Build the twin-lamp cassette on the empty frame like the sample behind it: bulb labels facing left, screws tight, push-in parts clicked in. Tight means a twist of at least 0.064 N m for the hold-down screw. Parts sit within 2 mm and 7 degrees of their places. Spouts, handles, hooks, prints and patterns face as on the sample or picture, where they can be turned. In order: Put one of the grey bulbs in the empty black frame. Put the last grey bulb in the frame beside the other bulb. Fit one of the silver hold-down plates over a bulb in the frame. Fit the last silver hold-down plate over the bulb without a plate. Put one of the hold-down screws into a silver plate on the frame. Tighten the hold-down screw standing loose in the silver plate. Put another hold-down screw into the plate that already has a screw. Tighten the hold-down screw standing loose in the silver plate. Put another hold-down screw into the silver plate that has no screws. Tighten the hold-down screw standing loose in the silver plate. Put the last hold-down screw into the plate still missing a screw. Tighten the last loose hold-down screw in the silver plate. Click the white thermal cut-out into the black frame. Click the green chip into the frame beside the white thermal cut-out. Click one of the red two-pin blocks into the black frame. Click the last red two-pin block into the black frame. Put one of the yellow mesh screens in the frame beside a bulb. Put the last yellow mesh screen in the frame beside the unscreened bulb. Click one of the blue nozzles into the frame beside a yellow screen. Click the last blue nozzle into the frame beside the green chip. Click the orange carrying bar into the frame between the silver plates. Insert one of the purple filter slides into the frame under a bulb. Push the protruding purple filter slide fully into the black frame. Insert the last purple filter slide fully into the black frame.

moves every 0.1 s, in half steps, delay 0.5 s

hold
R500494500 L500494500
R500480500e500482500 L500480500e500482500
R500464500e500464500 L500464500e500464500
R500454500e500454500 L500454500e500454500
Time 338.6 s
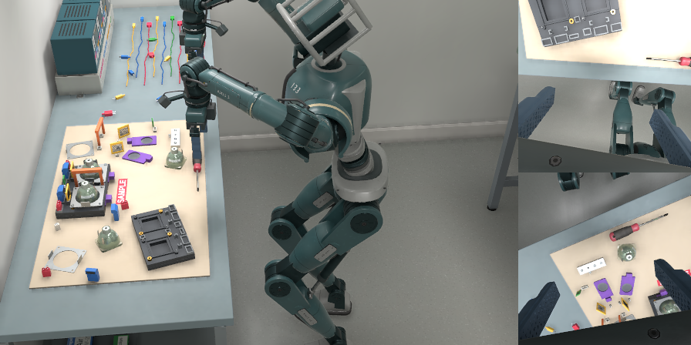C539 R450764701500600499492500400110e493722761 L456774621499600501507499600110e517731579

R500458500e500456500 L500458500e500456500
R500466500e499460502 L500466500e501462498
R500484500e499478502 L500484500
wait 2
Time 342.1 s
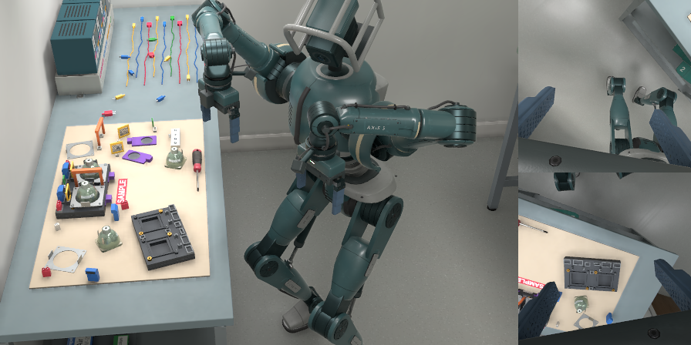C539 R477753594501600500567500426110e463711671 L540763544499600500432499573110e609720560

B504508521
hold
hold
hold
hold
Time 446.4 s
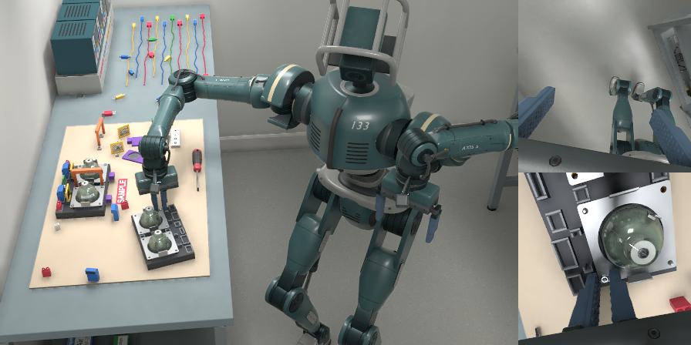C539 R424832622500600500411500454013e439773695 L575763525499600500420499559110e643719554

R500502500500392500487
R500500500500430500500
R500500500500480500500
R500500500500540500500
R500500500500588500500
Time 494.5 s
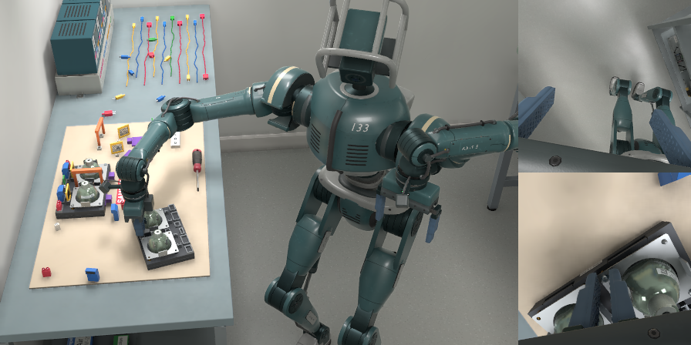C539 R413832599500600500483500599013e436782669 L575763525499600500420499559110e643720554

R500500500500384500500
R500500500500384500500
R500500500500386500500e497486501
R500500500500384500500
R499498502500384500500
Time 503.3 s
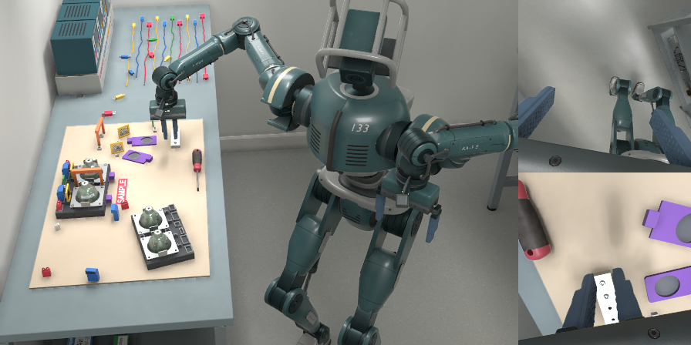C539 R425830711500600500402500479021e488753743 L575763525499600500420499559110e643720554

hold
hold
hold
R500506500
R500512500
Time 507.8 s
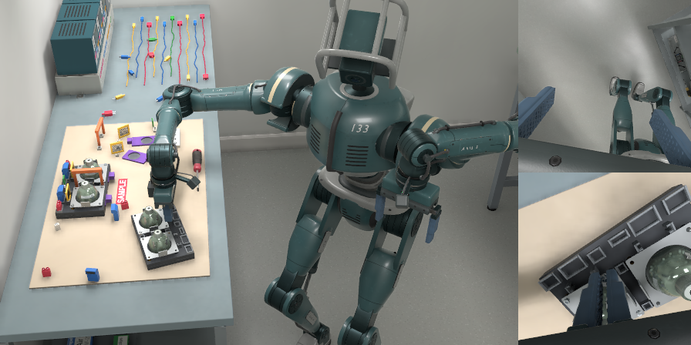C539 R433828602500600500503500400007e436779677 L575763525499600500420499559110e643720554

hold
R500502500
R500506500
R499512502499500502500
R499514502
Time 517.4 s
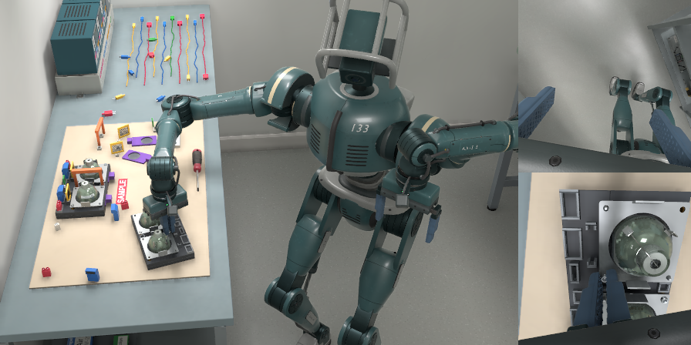C539 R433831598500600500408500461007e436782672 L575763525499600500420499559110e643720554

R500500500500384500500
R500500500500384500500
R500500500500392500487
R500500500500432500500
R500500500500480500500
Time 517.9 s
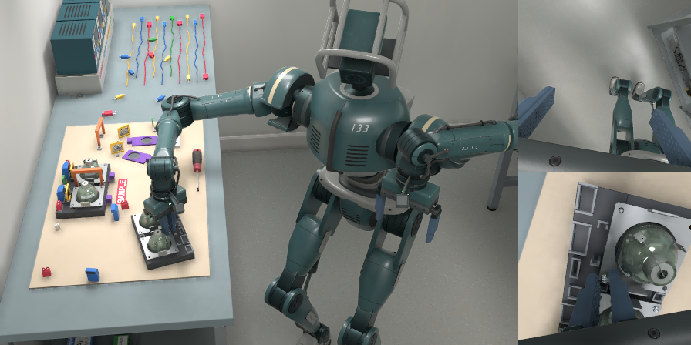C539 R433831598500600500445500416013e436781672 L575763525499600500420499559110e643720554

R500500500500540500500
R500500500500586500500
R500500500500610500500
R500500500500616500500
R500500500500616500500e500500500
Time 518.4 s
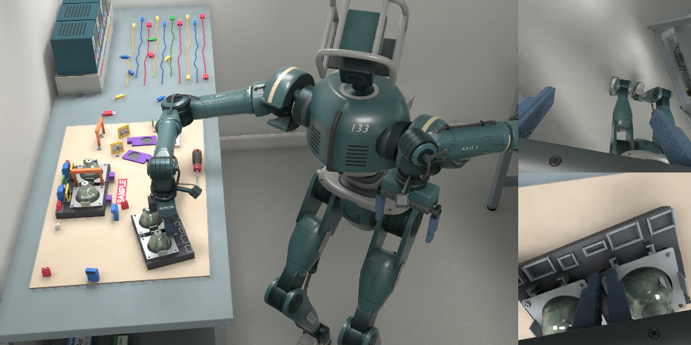C539 R433831598500600500523500403007e436780672 L575763525499600500420499559110e643720554

R500500500500614500500
R500500500500616500500
R500500500500602500510
R500500500500526500506
R500500500500440500500
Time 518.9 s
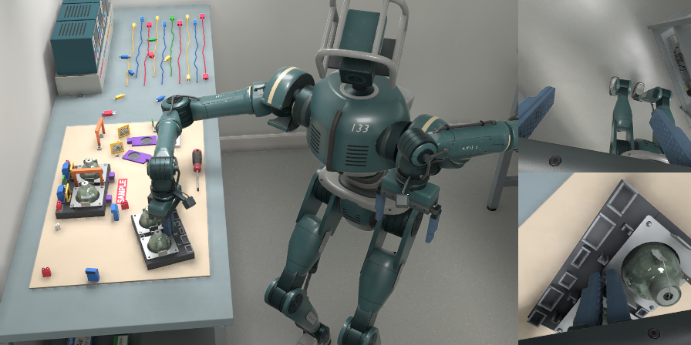C539 R433831598500600500446500416006e436782672 L575763525499600500420499559110e643720554

R500500500500394500500
R500500500500384500500
R500500500500386500500
R500500500500386500500
R500500500500386500500
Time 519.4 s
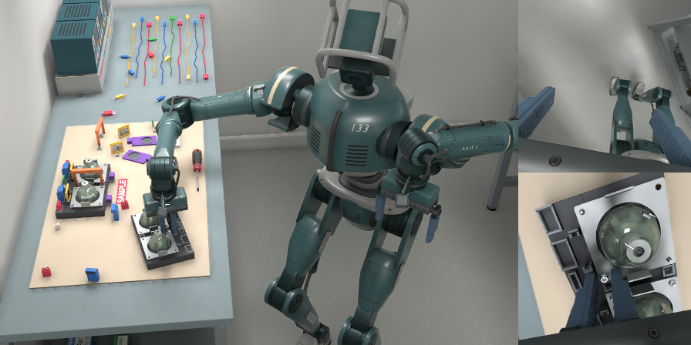C539 R433831598500600500407500462013e436782672 L575763525499600500420499559110e643720554

R500500500500390500500
R500500500500430500500
R500498500500472500500
hold
R500500500500500500500
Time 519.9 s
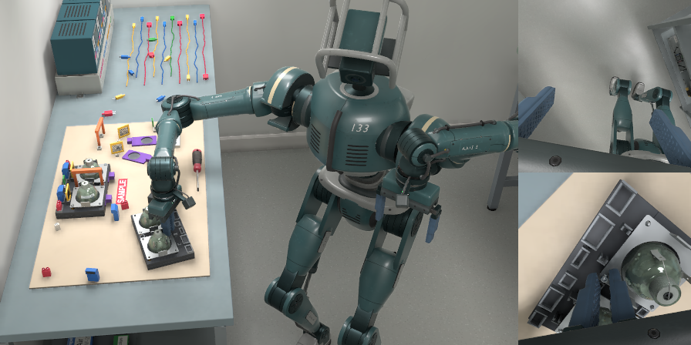C539 R433831598500600500493500400013e436781672 L575763525499600500420499559110e643720554

hold
hold
R500502500
R500504500500500500488
hold
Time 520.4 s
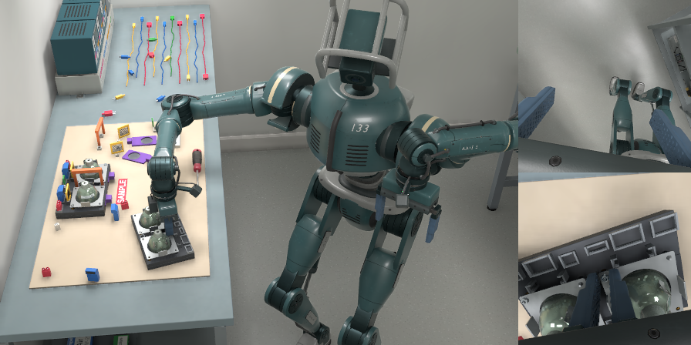C539 R433831598500600500525500403013e436781672 L575763525499600500420499559110e643720554

R500502500500508500500
R500500500500546500500
R500500500500586500500e499496502
R500500500500610500500
R500500500500614500500
R500500500500616500500
R500500500500614500500
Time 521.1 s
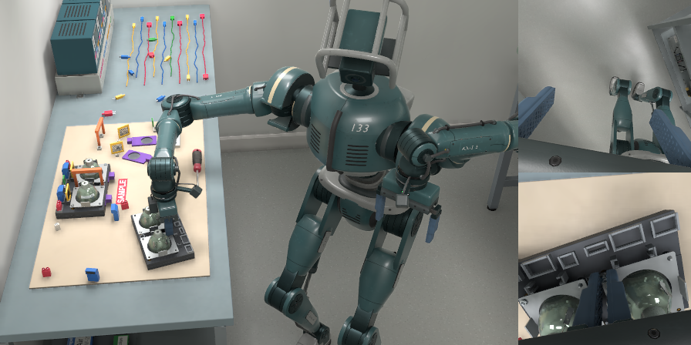C539 R433832598500600500520500402007e436781672 L575763525499600500420499559110e643720554

R500500500500614500500
R500500500500600500510
R500500500500526500505
R500500500500442500500
R500500500500394500500
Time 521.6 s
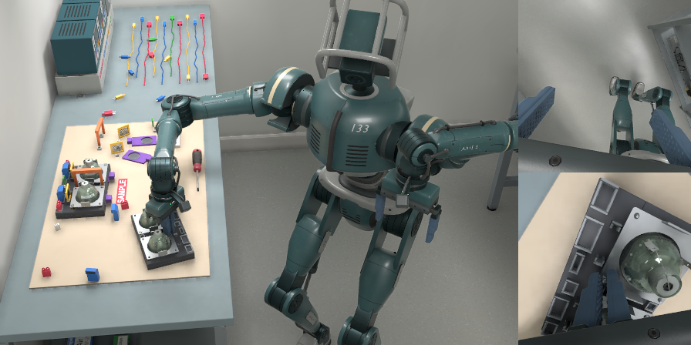C539 R433832598500600500423500436007e436782672 L575763525499600500420499559110e643720554

R500500500500384500500
R500500500500384500500
R500500500500384500500
R500500500500386500500
R500500500500394500488
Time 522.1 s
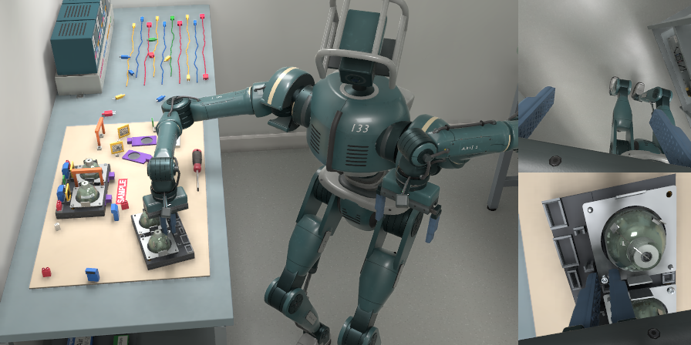C539 R433832598500600500423500437012e436782672 L575763525499600500420499559110e643720554

R500500500500430500500
R500500500500480500500
R500500500500540500500
R500500500500588500500e499494502
R500500500500610500500
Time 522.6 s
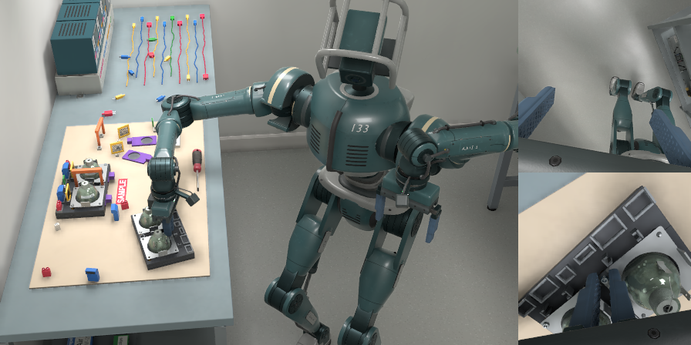C539 R433832598500600500503500400011e436781672 L575763525499600500420499559110e643720554

R500500500500614500500
R500500500500616500500
R500500500500616500500
R500500500500616500500
R500500500500600500510
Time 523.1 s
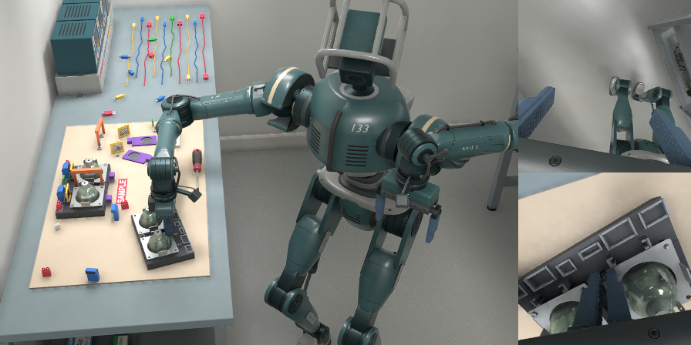C539 R433832598500600500484500401007e436780672 L575763525499600500420499559110e643720554

R500500500500526500505
R500500500500440500500
R500500500500394500500
R500500500500386500500
R499500502500384500500
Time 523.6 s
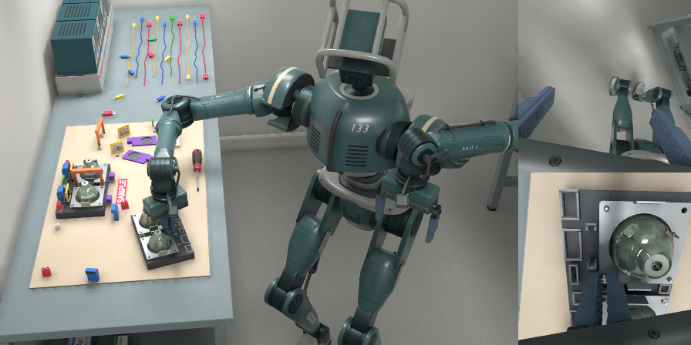C539 R433832598500600500408500462009e436782672 L575763525499600500420499559110e643720554

R499500502500384500500
R500500500500384500500
R501498498500392500488
R501498498500432500500
R500500500500480500500
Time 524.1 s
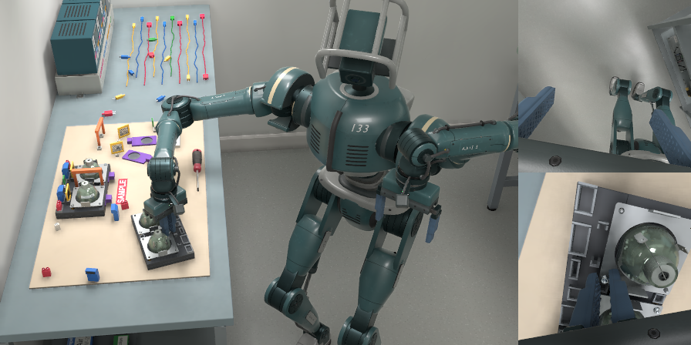C539 R433832598500600500445500416012e436781672 L575763525499600500420499559110e643720554

R500500500500540500500
R500500500500586500500
R500500500500612500500
R500500500500616500500e500498500
R500500500500614500500
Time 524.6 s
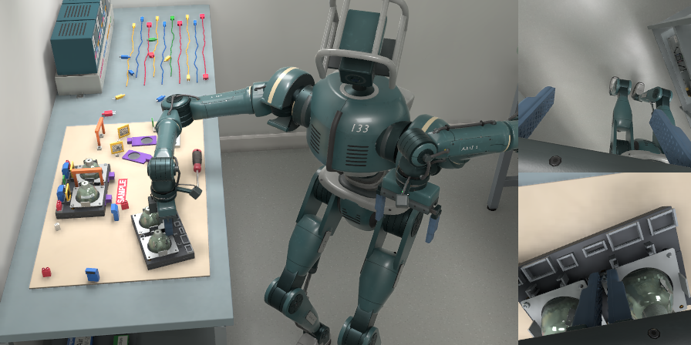C539 R433832598500600500523500403007e436781672 L575763525499600500420499559110e643720554

R500500500500614500500
R500500500500616500500
R500500500500600500510
R500500500500524500505
R500500500500440500500
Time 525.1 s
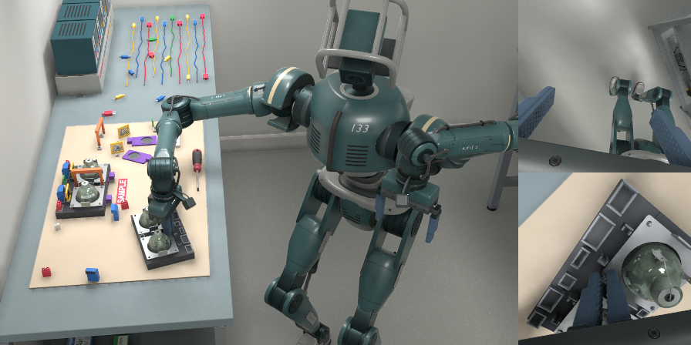C539 R433832598500600500438500421007e436781672 L575763525499600500420499560110e643720554

R500500500500396500500
R500500500500386500500
R500500500500384500500
R500500500500384500500
R500500500500386500500
